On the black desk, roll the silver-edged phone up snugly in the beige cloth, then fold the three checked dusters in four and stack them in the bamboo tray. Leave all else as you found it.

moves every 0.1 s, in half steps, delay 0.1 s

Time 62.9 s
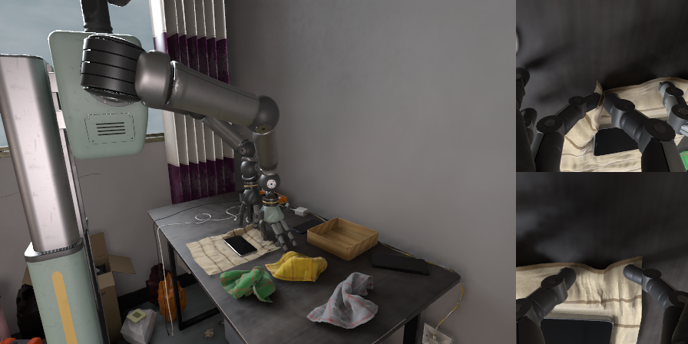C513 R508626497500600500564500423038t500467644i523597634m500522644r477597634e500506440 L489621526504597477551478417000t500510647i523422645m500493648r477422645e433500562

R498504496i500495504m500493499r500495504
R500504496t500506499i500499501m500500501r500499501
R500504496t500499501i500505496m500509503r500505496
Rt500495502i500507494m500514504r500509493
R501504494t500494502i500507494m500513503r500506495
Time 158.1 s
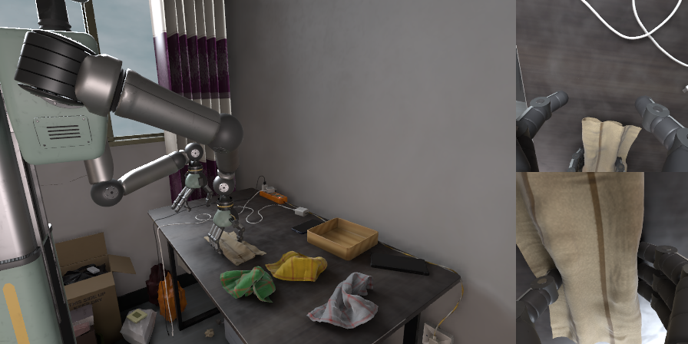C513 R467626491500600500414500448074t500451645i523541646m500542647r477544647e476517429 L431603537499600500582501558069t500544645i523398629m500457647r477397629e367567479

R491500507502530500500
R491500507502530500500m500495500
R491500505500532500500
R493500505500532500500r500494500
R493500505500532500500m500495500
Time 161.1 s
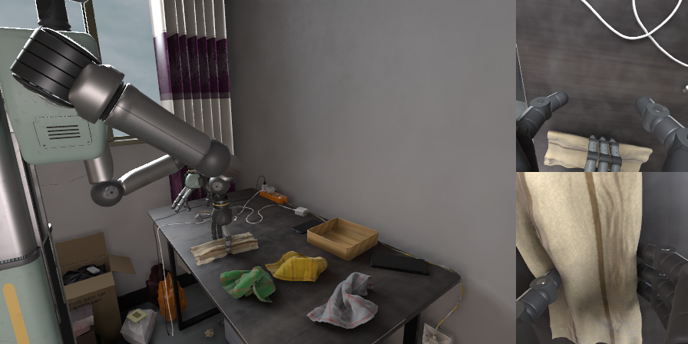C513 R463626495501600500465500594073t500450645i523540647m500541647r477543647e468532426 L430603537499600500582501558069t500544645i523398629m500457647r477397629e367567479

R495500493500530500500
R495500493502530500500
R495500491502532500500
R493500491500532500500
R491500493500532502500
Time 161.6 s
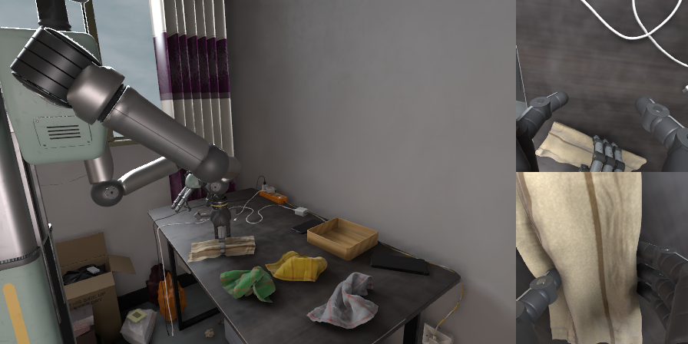C513 R462626493501600500494500600073t500450645i523540647m500542647r477543647e467535423 L430603537499600500582501558069t500544645i523398629m500457647r477397629e367567479

R489500491500530502500
R491500489500530500500
R491500489500532500500
R489500489500532500500
R487500488500530500500
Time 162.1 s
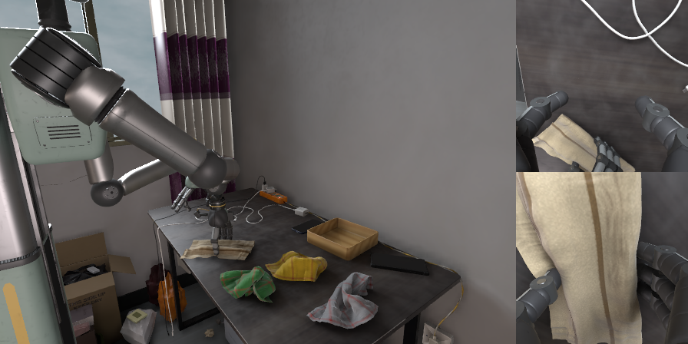C513 R459626491500600500524500597073t500450645i523540647m500542647r477543647e465538421 L430603537499600500582501558069t500544645i523398629m500457647r477397629e367567479

R489500489500532500500
R487500488502532500500
R485500486502532500500
R482500484500530502500
R478500481500530502500
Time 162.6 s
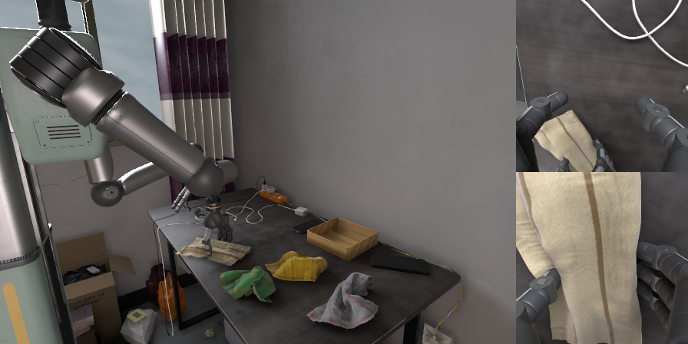C513 R456626488500600500551500586073t500450645i523540647m500542647r477543647e463542417 L430603537499600500582501558069t500544645i523398629m500457647r477397629e367567479

R472500479500530500500
R470500477500528500500
R468500476500526500500
R468500476500524500500
R470500479500522500500
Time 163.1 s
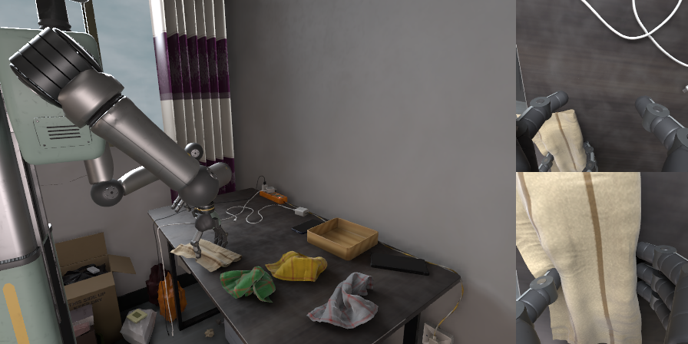C513 R449626483501600500572499569073t500450645i523540647m500542647r477543647e462546412 L430603537499600500582501558069t500544645i523398629m500457647r477397629e367567479

R472500481500520502500
R474500483500516502500
R478500483500514500500
R483500486500510500500
R489500491500506502500
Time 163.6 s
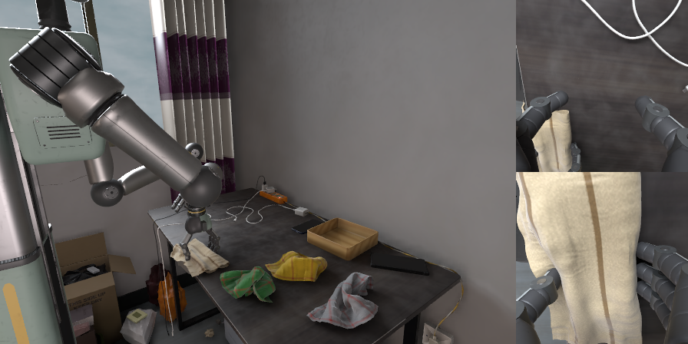C513 R443626479501600500582499557073t500451645i523540647m500542647r477543647e463545411 L430603537499600500582501558069t500544645i523398629m500457647r477397629e367567479

hold
R496500498500502500500
hold
hold
Re510490501
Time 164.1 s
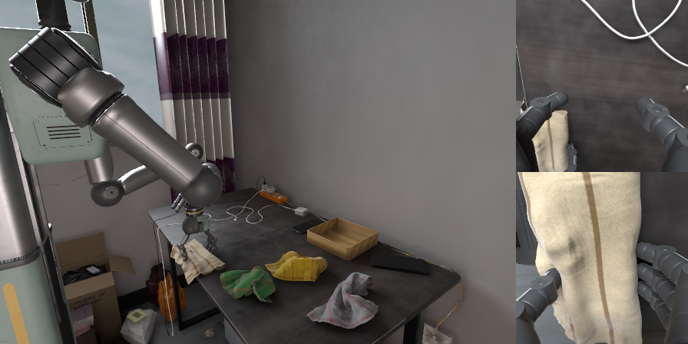C513 R442626478501600500584500554073t500451645i523540647m500542647r477543647e464545411 L431603537499600500582501558069t500544645i523398629m500457647r477397629e367567479

hold
Ri500497500r500495500
R496500496t500505500i500501500m500499500r500498500e506496501
R493500495t500502500i500505500m500504500r500502500e510492501
R491500493t500499500i500508500m500507500r500505500e508492501
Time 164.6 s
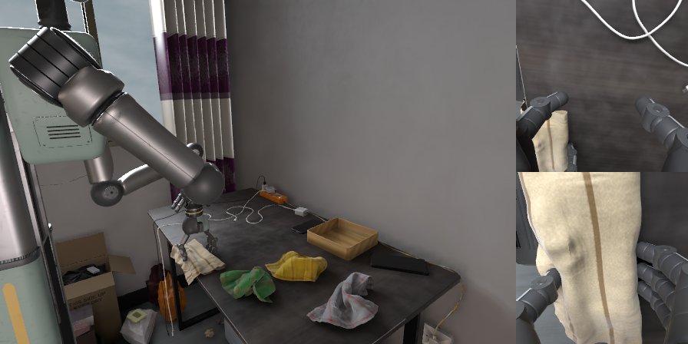C513 R441626478501600500584500554074t500451645i523541647m500542647r477544647e466543411 L430603537499600500582501558069t500544645i523398629m500457647r477397629e367567479

R489500493t500498500i500508500m500507500r500505500e508492501
R487500490i500505500m500506500r500504500e508492501
R487500490i500502500e508492501
R487498490e508492501
R487498490r500499500e508492503
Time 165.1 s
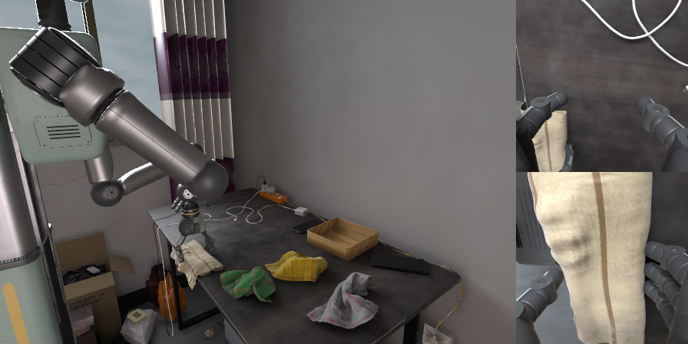C513 R439626476501600500584499555084t500450645i523550647m500551647r477551647e468541412 L431603537499600500582501558069t500544645i523398629m500457647r477397629e367567479

R489500493i500499500m500498500r500498500e508492503
R491500493e508492503
R491498493i500498500r500497500e508490503
R493500495m500498500r500497500e506492503
R496500498r500497500
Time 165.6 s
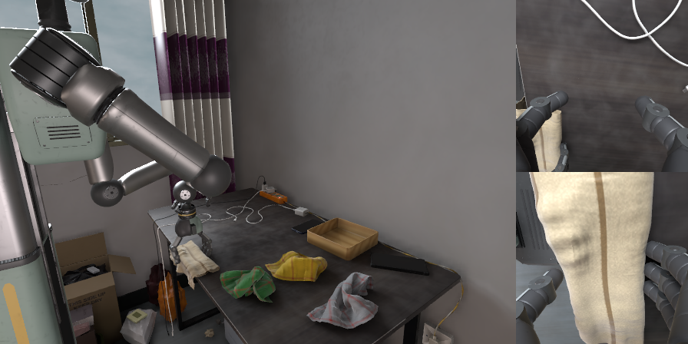C513 R436626474500600500584500555083t500450645i523550647m500550647r477550647e470538412 L431603537499600500582501558069t500544645i523398629m500457647r477397629e367567479

hold
hold
hold
Rm500498500r500498500
hold
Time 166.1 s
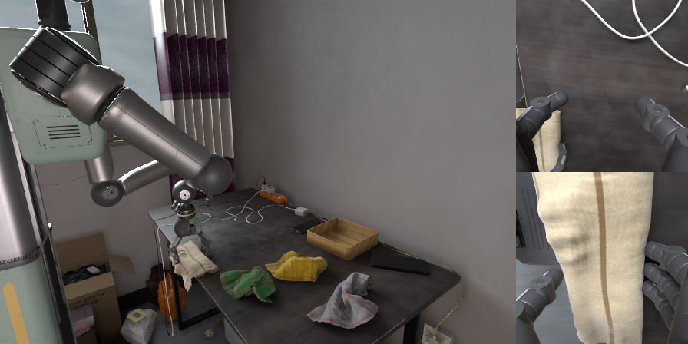C513 R436626474500600500584500555083t500450645i523549647m500550647r477549646e470538413 L431603537499600500582501558069t500544645i523398629m500457647r477397629e367567479

hold
hold
hold
hold
hold
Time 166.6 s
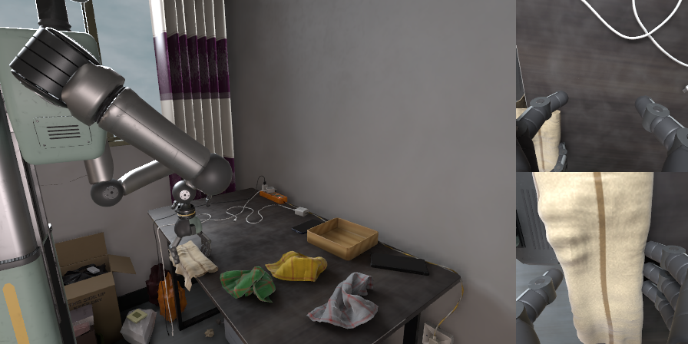C513 R436626474500600500584500555082t500449645i523549647m500549646r477549646e470538413 L430603537499600500582501558069t500544645i523398629m500457647r477397629e367567479

Lt500502501i500501501m500499501r500501501
Rr500498501 Lt500509502i500507506m500492502r500507506
Lt500518503i500517512m500483502r500517512
Lt500526500i500524515m500474500r500522514
Lt500523498i500522512m500480499r500522512
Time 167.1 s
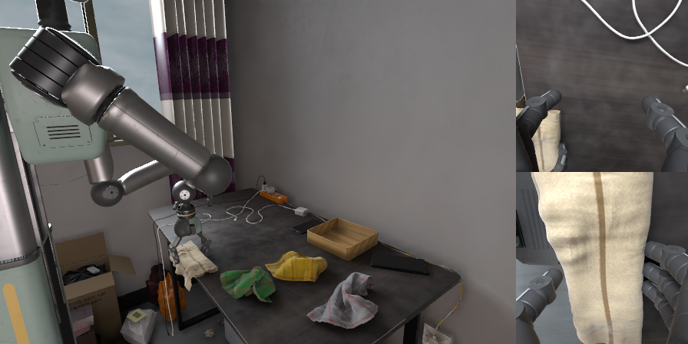C513 R436626474501600500584499555082t500449645i523549647m500549647r477549647e470538413 L430603537499600500582501558100t500559648i523412640m500441649r477411639e367567479

Ri500501500m500500501 Lm500485498
Ri500501500m500501500 Lt500509498
Ri500501500m500501500 Lm500496499
Ri500499500m500500499
R500496500t500496500i500503500m500503500r500501500 Lt500497500i500504501m500503500r500504501
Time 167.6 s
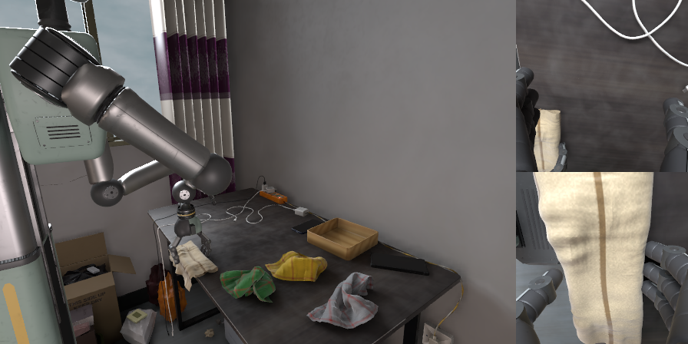C513 R436626474501600500584499555082t500449645i523549647m500549647r477549647e470538413 L430603537499600500582501558126t500576645i523425646m500426647r477425646e367567479

R504492502t500495500i500505500m500505500r500504500e509488505 Lt500493500i500507500m500506500r500507500
R506482503e517476510 Lt500490500i500510500m500509500r500510500
R504472500r500504500e522468515 L498498496t500490499i500511499m500510499r500511499
R502462500i500501500m500501500e524460517 L499498494t500491500i500511500m500510500r500511500
R500454500 L497498492t500493500i500510500m500510500r500511500
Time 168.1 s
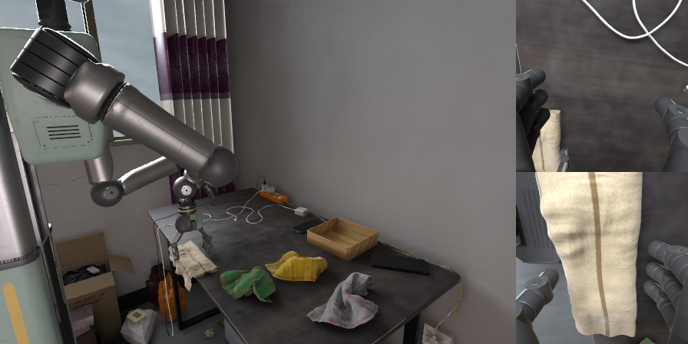C513 R437621475500600500584500554091t500445645i523554647m500554647r477553647e474532416 L430603537499600500582501558106t500563645i523440647m500439647r477439646e367567479

R500454500500494500500t500506500i500497500m500497500r500498500 L495498489t500494500i500511500m500510500r500511500
R498468498500482498500i500493500m500494500r500494500e513476512 L495500487500500498500t500494500i500511500m500511500r500511500
R500480496500474498500t500505500i500495500m500495500r500491500e516464518 L495498487t500493499i500511500m500511500r500510500
R500490496498468498500i500495500m500495500r500496500e518458522 L495498487502500498500t500492499i500505500m500504500r500505500
R503494494498466496500i500495500m500495500r500496500e516458522 L495500489502500496500t500492499i500504500m500504500r500504500e480502500
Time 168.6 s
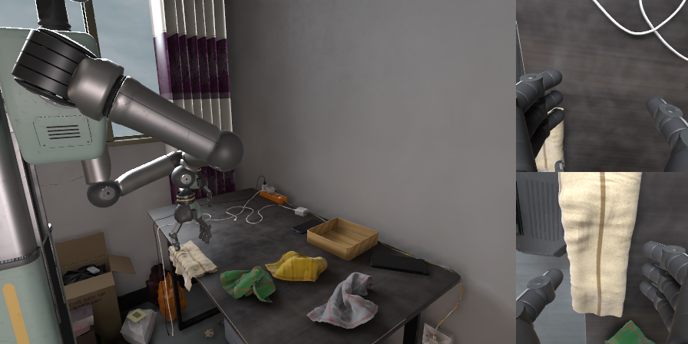C513 R437613475502600500573499568081t500450645i523548647m500549647r477547647e478523420 L430603534501600500581499558083t500554645i523454647m500453647r477454647e365567477

R503494492498464496500t500501500m500495500r500497500e514458520 L495500489502500496500t500491500m500503500
R503494492500464496500t500503500e512458517 L495498489502500496500t500498501i500504500m500504500r500504500
R503496490500466496500t500504500e512456517 L495500489t500501500i500501500m500500499r500501500
R503496488498466498500t500501500i500499500e511462513 L497500488502500498500t500499500m500501500
R505496489498464498500t500504500i500497500m500497500r500498500e507474507 L497500488502502496500i500501500m500501500r500501500
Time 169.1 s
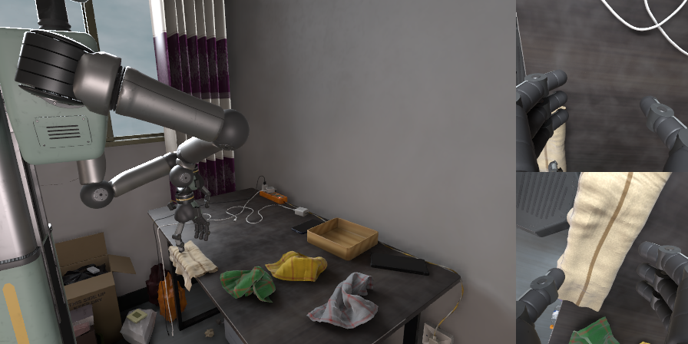C513 R439612473505600501546497589074t500452645i523544647m500544647r477544647e481512425 L429603532503600502581496558076t500550645i523457647m500456647r477457647e360567475

R505496489500464496500t500501500i500499500m500499500r500500499 L495500487502502496500t500490500i500504500m500505500r500504500
R506496487500466496500t500502500i500499500m500499500r500499500 L495500487502500496500t500497500i500499500m500499500r500499500
R504496484500466496500i500501500m500501500r500501500 L495500487m500499500
R506496487500464496500 L495500487502500496500
R507496489498466496500 L495500487
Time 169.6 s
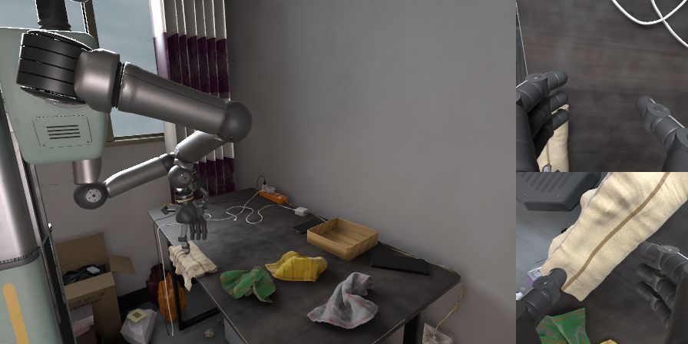C513 R440611470508600503514496599072t500454645i523543647m500543647r477544647e483508424 L428603529507600505582492557071t500545645i523457647m500457647r477456647e356567473

R506498487498466496500 L495500487
R504498484500466496500 L495500487502500496500
R506498485500464496500e509482495 L495500487
R506498487500464496500e509486493 L494502485502502496500
R503498488500466498500e508500485 L494502485
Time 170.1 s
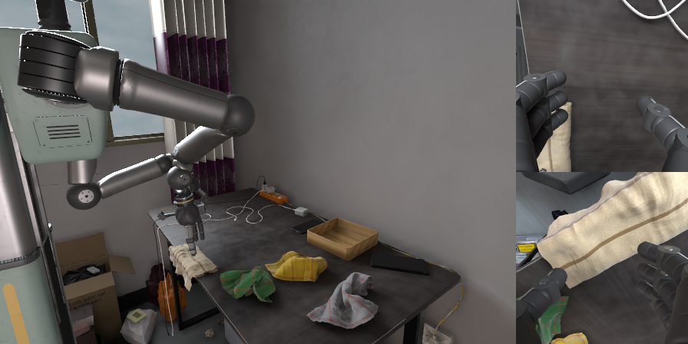C513 R442611466510599506480496598072t500454645i523544647m500543647r477544647e485505423 L427604525509599506582489556071t500546645i523456647m500457647r477456646e351566471

R506498487498466496500e508500485 L496500485500500496500
R506498487498466496500e507492491 L496500485502500496500
R503500488498466496500 L494502483502500496500
R503500490499466494500 L492502483502500496500
R503498490497466494500 L492500483502500496500
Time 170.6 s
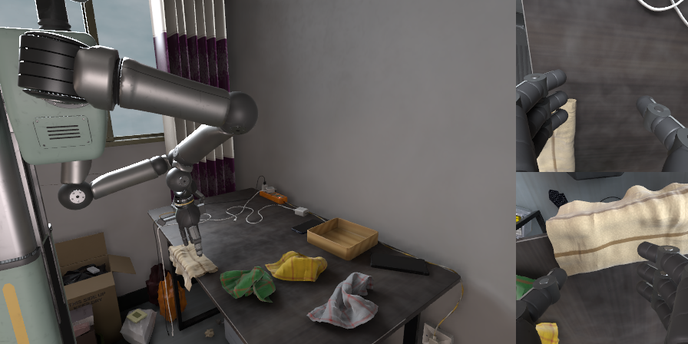C513 R444611463512599508450499586072t500454645i523544647m500543647r477544647e487503420 L426605521512599508581485556071t500546645i523456647m500457647r477456646e345566470

R501498488497466494500 L492502483502500496500
R499500488497466492500 L492502483502502496500
R501500488497466492500 L490502483502502496500
R499500488495466491500e496486516 L490502481503500494500
R499498488495466491500 L490504479503500494500
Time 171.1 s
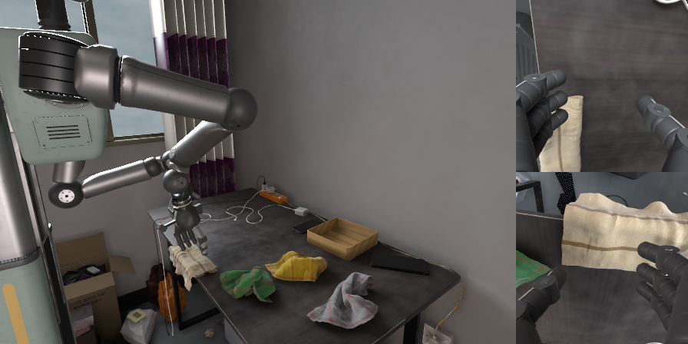C513 R445611461516598509425507565072t500454645i523544647m500543647r477544647e486501423 L424606517516598511581481555071t500546645i523456647m500457647r477456646e336564472

R499498488497466492500 L490504479502500496500
R499500488497468492500 L491504477502500496500
R498500486497466492500 L491504475502502496500
R497500488497468492500 L489504477502502496500
R498500486495466491500 L489504477503500494500
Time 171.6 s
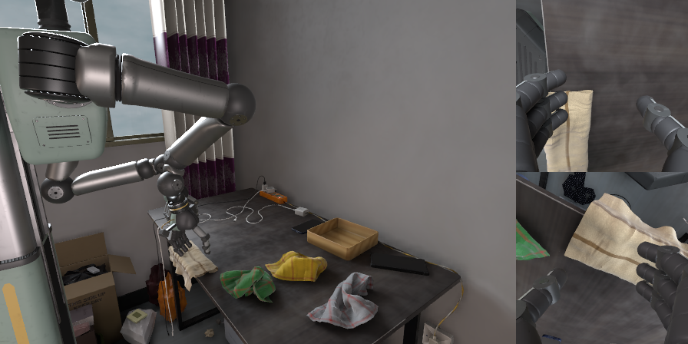C513 R445611457521597512409515538072t500454645i523544647m500543647r477544647e485499425 L422607511520597513581476554071t500546645i523456647m500457647r477456646e325562480

R496500485495466491500e500510496 L489504477503500494500
R495500487497466492500e503514488 L491504475502500496500
R497502488497468492500e505514489 L491504473502500496500
R500500486497466492500e504514484 L493504473503502494500
R498500486497466492500e504516482 L491506473503502494500
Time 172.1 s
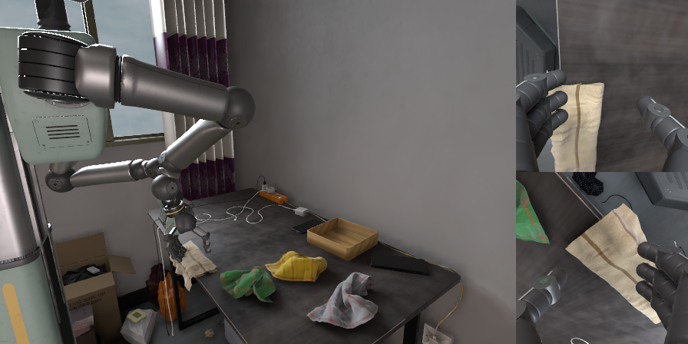C513 R444612454524596515403524506072t500454645i523544647m500543647r477544647e486502423 L419608504524596516580471553071t500546645i523456647m500457647r477456646e317557503

R496500485495466491500 L491506471503502494500
R494502485495468489500 L492506467503502494500
R495502489498472486500 L494506467503500492500
R495502489497478488500 L493506475503500492500
R495502489497480488500 L493506475503500492500e592460593
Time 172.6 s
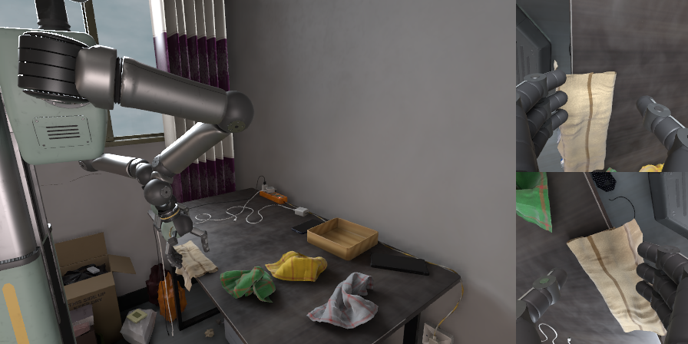C513 R443612451529594519408533478072t500454645i523544647m500543647r477544647e483504426 L417610498530593520578464551071t500546645i523456647m500457647r477456646e331545541

R495502487497480488500 L491506473503500492500e599464568
R493502487499480488500 L491508473503500494500e601470550
R493502487497480488500 L491510473503500494500e599476533
R491504487497480488500 L491510473505502494500e587488514
R493502489497480488500 L489508475505502494500e574498500
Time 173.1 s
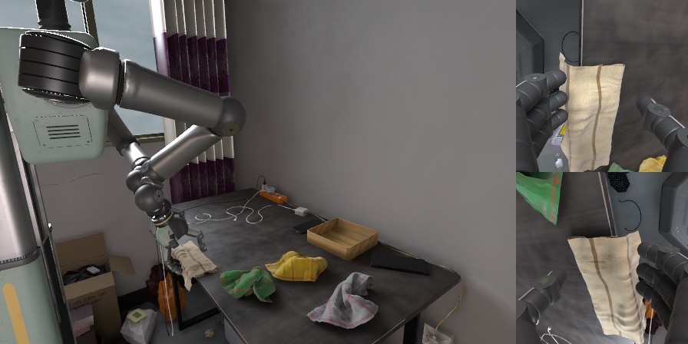C513 R442613449536590523419542460072t500454645i523544647m500543647r477544647e478507433 L415612492536590524575457550071t500546645i523456647m500456647r477456646e359537555

R493502491499482490500 L490506479503500494500e557500494
R495502491499488492500 L494506485502500496500
R497500494499492494500 L495504489502500498500
hold
hold
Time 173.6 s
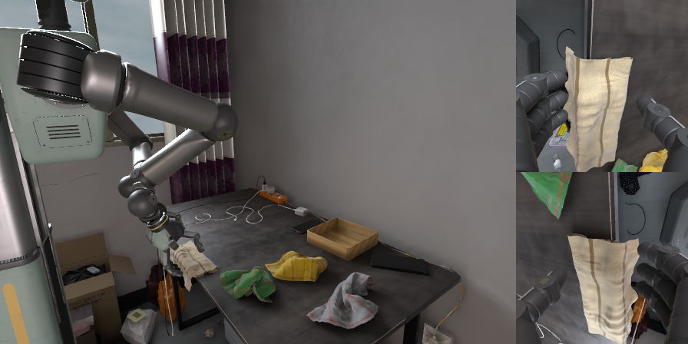C513 R441614447539588526427547451072t500454645i523544647m500543647r477544647e474510437 L414613489539588526574453549071t500546645i523456647m500456647r477456646e369537553

hold
hold
hold
L500500498
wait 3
R498504500t500497500i500504500m500504500r500504500 L500502498t500504500i500496500m500496500r500496500
R498508502t500493500i500508500m500508500r500507500 L500508500t500507500i500493500m500492500r500493500
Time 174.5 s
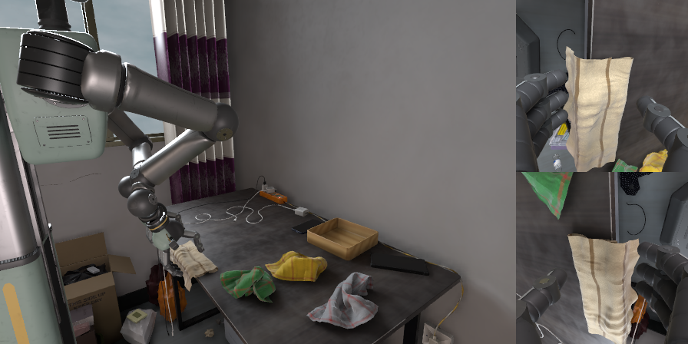C513 R441614448539588526426547451072t500454645i523544647m500544647r477544647e473510437 L414614489539588526574453549071t500546645i523456647m500456647r477456646e369537553

R498512504t500490500i500510500m500511500r500510500 L500512502t500510500i500490500m500490500r500490500
R497516508t500488500i500511500m500512500r500511500 L500516502t500512500i500489500m500489500r500489500
R497518510t500487500i500512500m500512500r500512500 L502518502t500513500i500488500m500488500r500488500
R499518510t500487500i500512500m500511500r500512500e508512483 L504518504t500514500i500488500m500488500r500488500
R503518508t500490500i500512499m500511499r500512499e513514475 L506518505i500488500m500488500r500488500
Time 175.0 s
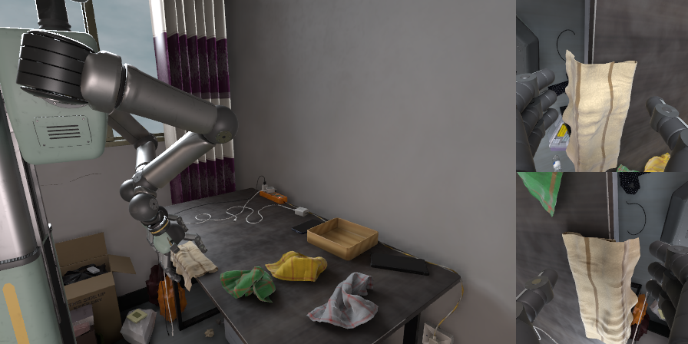C513 R441618450539588526427547451101t500440645i523559647m500559647r477559647e473512435 L415618490539588526574453549100t500560646i523441647m500441647r477441647e378535553

R505518509t500492500i500508500m500508500e513512475 L507520507t500509500
R507516509t500494500e512508479 L509518507t500507500
R509516509500502500500m500502500r500502500e514506479 L511516509t500504500
R513512510e514500481 L513512510
R515510510e516494482 L517510510
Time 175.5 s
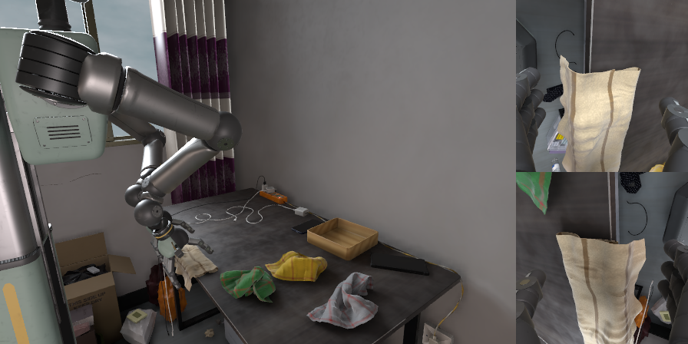C513 R443623453539588525426547452121t500430645i523569647m500569647r477569646e476515429 L417623493539588526574453549122t500571646i523431647m500431647r477431647e387531553

R515510508e516494484 L515510508
R515510508e514496483 L513512508
R509514505e512500487 L507516505
R504520502e507506489 L504520500
R500522500e504512486 L502522498
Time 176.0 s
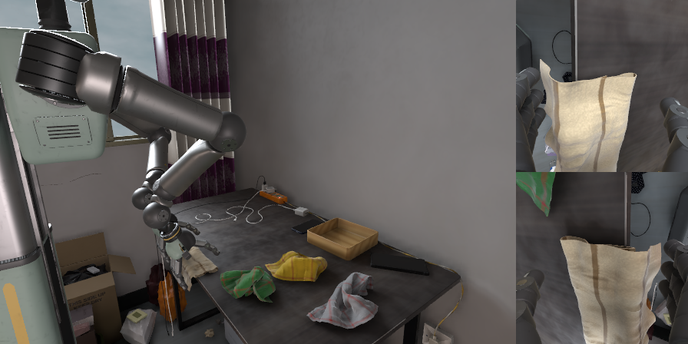C513 R447627455539588525426547452122t500429645i523569647m500569647r477569647e479516425 L421627495539588526574453549122t500571645i523431647m500431647r477431647e393528552

R500522498e502514486 L500520498
R500520498e501510490 L500520500
R498520498e501510490 L500520500
R498516500e501510490 L500514500
R498512500e505508489 L498510498
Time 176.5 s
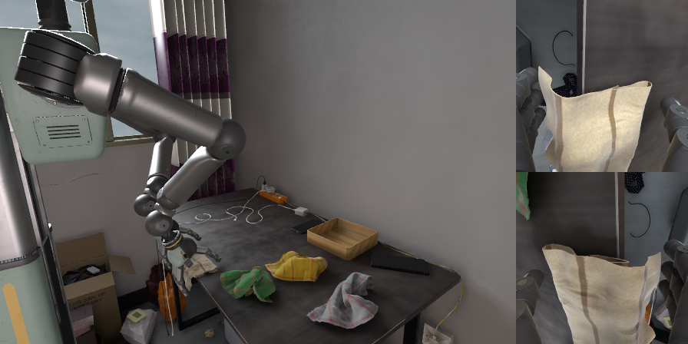C513 R447633455539588525426547452122t500429645i523569647m500569647r477569647e478520422 L421633495539588526574453549122t500571645i523431647m500431647r477431647e399527549

Re505502494 L498504498
hold
hold
R496498498e503502492 L498500498
R494498495e504508484 L494500495
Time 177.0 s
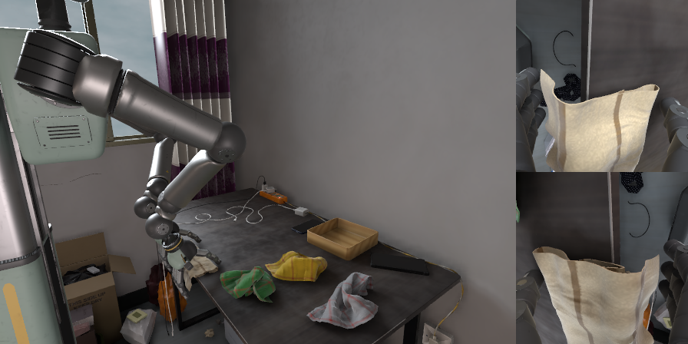C513 R447634455539588525426547452122t500429645i523569647m500569647r477569647e479521420 L421634495539588526574453549122t500571645i523431647m500431647r477431647e400527548

R493498493e504512480 L491500493
R491498493e504512480 L489498493
R489498493e502512482 L489498493
R489500493e502512484 L489500493
R489500493502500500500e502510482 L489500493
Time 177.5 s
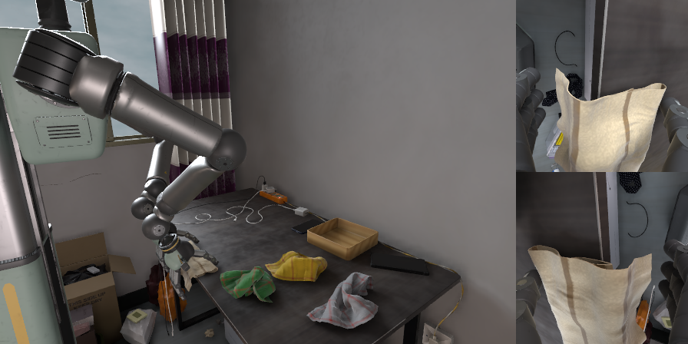C513 R445634454539588525426547451122t500429645i523569647m500569647r477569647e479525415 L419634494539588526574453549122t500571645i523431647m500431647r477431647e399528547

R489498493e502510482 L489498493
R489498493e499508490 L489498493
R489498493500498500500e498504496 L489500493
R491498493e498502498 L491500495
R493498495e498502500 L494500495
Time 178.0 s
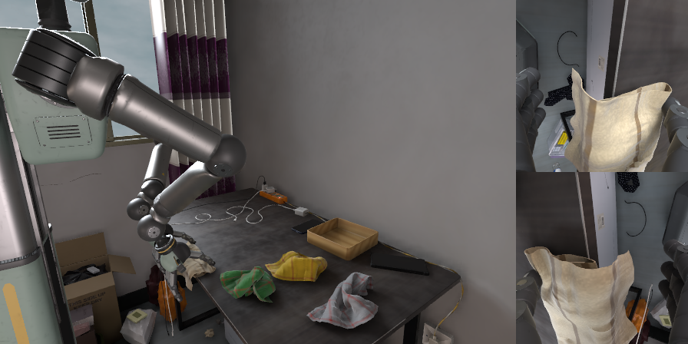C513 R443634452539588526426547451122t500429645i523569647m500569647r477569647e479528412 L416634492539588526574453549122t500572645i523431647m500431647r477431647e399530547

L496498498t500499500
Lt500499499
Lt500498499
hold
hold
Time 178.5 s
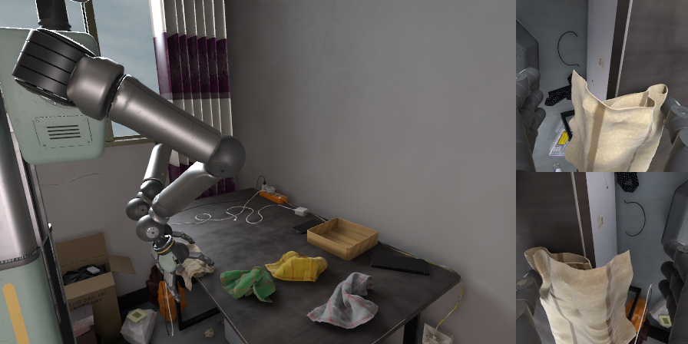C513 R442634452539588526426547451122t500429645i523569647m500569647r477569647e479528412 L416634492539588526574453549121t500570645i523431647m500431647r477431647e399530547

hold
R498500498
hold
Lt500500501
Lt500501501
R500498500 L500500498
R506498503 L504498500
R511498505 L509498505
R515498510 L515498512
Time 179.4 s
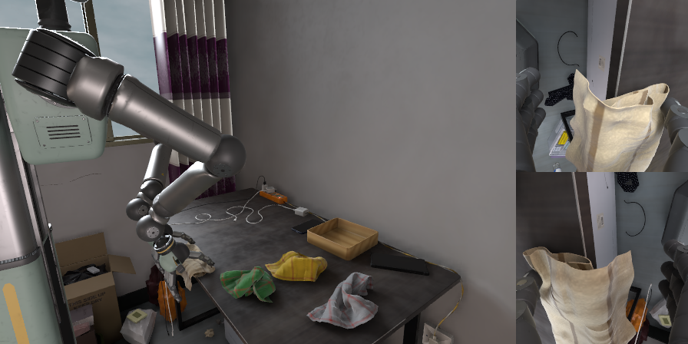C513 R443634453539588526426547451122t500429645i523569647m500569647r477569647e479527413 L417634492539588526574453549122t500571645i523431647m500431647r477431647e399529547

R514498516500500498500 L516496516
R508498521 L508492519
R497500526 L498488522502502500500
R489500529500502500500 L491486523
R483498528 L488486521
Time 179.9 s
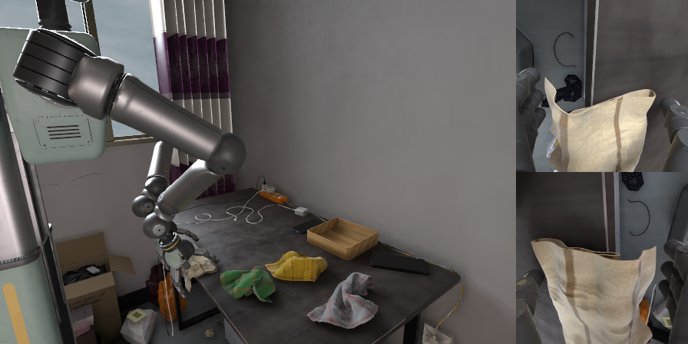C513 R445634458539588526427547451122t500429645i523569647m500569647r477569647e477528415 L419632498539588526574453548122t500571645i523431647m500431647r477431647e401524550

R481498526 L486486519
R481498528 L486486515
R479500528 L489486509
R479500526 L492486503
R479500526 L490488501
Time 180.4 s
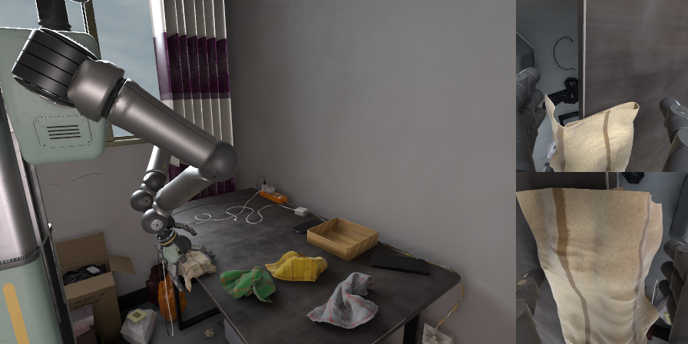C513 R439635467539588526426547452122t500429645i523569647m500569647r477569647e472533418 L415628502539588526574453548122t500571645i523431647m500431647r477431647e401519552

R483498524 L490488499
R483498522 L492488497
R486500519 L492490497
R488500513 L492494497
R491498507 L496496496
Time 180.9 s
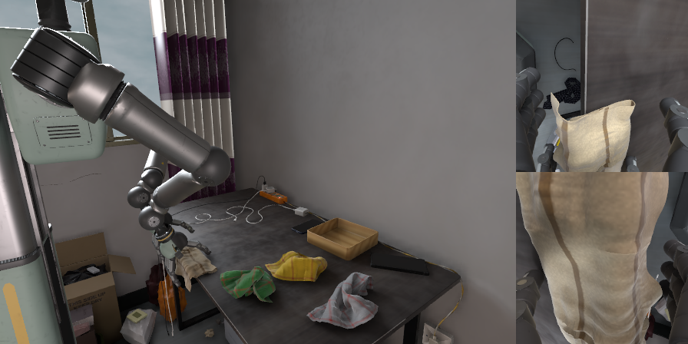C513 R435635473540588526426547452122t500429645i523569647m500569647r477569647e467536421 L413626502539588526574453548122t500571645i523431647m500431647r477431647e400519554

R496498504
L498498498
hold
hold
R496498496
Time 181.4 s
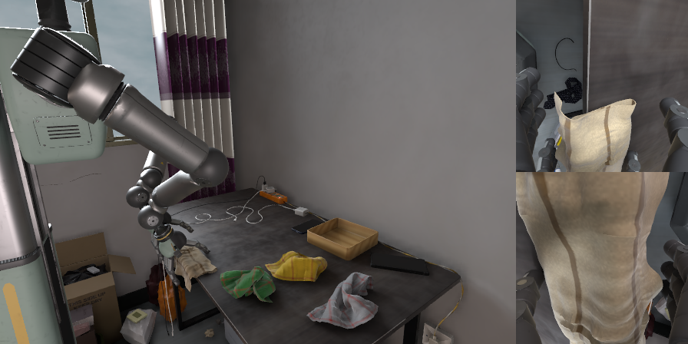C513 R435635474540588526426547452122t500429645i523569647m500569647r477569647e467536421 L413626501539588526574453548122t500571645i523431647m500431647r477431647e400519554

R495498493
R493498493e499498506
R493498493
R491498495
R491498493
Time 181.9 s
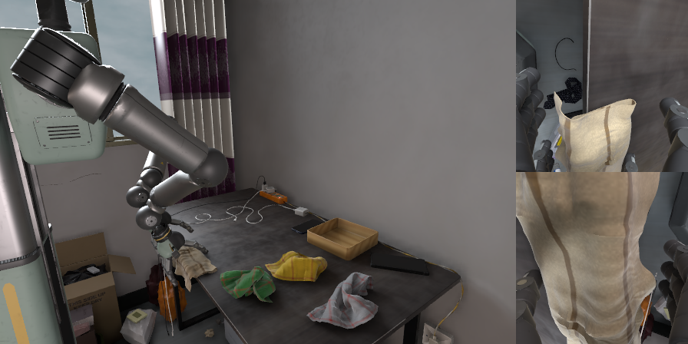C513 R433635472539588526426547452122t500429645i523569647m500569647r477569647e466537422 L413626501539588526574453548122t500571645i523431647m500431647r477431647e399519554

R491498493
R491498493
R491498493
R491500493t500501500
R491500493
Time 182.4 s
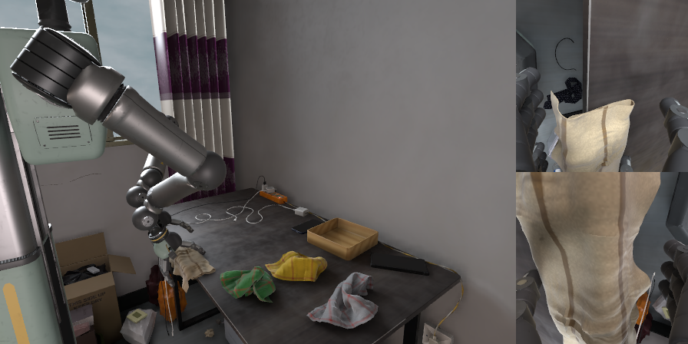C513 R431635471539588526426547452123t500429645i523569647m500569647r477569647e465538421 L413626501539588526574453548122t500571645i523431647m500431647r477431647e399519554

R493498493
hold
Rt500501500
hold
Rt500501500
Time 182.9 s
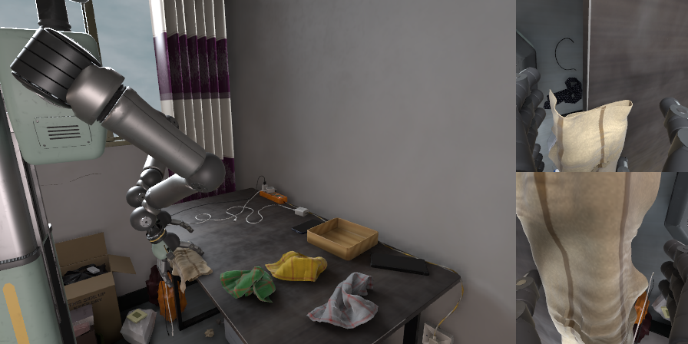C513 R430635470539588526426547452122t500429645i523569647m500569647r477569647e465539420 L413626501539588526574453548122t500571645i523431647m500431647r477431647e399519554

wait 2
Rt500501500
hold
R500498500 Lt500499500
R504496502 L500498500t500495502i500502501m500502501r500502501
R508492503t500504500i500497500m500497500r500496500 L500496500498498498500t500497500i500502500m500502500r500503500
